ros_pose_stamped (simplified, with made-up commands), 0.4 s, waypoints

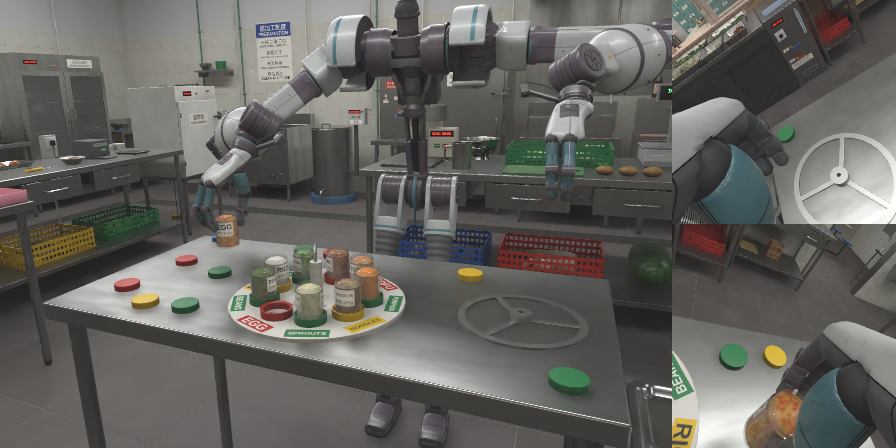R 681 -270 151, 0 0 -100, 84 -55 0, 45, tips 21 26 153, 30 92 155, 6 90 154. L 578 440 247, 1 0 -100, -100 -1 -1, 75, tips 21 -10 153, 30 -106 155, 6 -106 155. Base. Camera 1666 423 445, -89 -37 -25, -38 92 -3
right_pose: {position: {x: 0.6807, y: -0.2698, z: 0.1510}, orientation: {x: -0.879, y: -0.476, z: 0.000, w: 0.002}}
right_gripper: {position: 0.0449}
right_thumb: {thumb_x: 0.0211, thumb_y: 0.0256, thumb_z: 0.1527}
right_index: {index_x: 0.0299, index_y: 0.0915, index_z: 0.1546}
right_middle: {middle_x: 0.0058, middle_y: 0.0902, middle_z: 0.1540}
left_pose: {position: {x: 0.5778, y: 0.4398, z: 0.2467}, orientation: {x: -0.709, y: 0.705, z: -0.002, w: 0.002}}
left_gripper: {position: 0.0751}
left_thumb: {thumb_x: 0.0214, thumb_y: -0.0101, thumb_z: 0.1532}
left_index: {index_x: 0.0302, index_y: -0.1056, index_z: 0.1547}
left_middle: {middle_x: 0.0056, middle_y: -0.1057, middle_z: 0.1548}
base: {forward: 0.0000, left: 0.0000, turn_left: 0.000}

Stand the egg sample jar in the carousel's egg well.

right_pose: {position: {x: 0.7669, y: -0.1477, z: 0.1673}, orientation: {x: -0.851, y: -0.525, z: -0.003, w: 0.000}}
right_gripper: {position: 0.0304}
right_thumb: {thumb_x: 0.0250, thumb_y: 0.0591, thumb_z: 0.1429}
right_index: {index_x: 0.0291, index_y: 0.0675, index_z: 0.1486}
right_middle: {middle_x: 0.0065, middle_y: 0.0801, middle_z: 0.1511}
left_pose: {position: {x: 0.5777, y: 0.4398, z: 0.2472}, orientation: {x: -0.709, y: 0.705, z: -0.003, w: 0.002}}
left_gripper: {position: 0.0756}
left_thumb: {thumb_x: 0.0208, thumb_y: -0.0099, thumb_z: 0.1532}
left_index: {index_x: 0.0301, index_y: -0.1063, index_z: 0.1546}
left_middle: {middle_x: 0.0056, middle_y: -0.1059, middle_z: 0.1549}
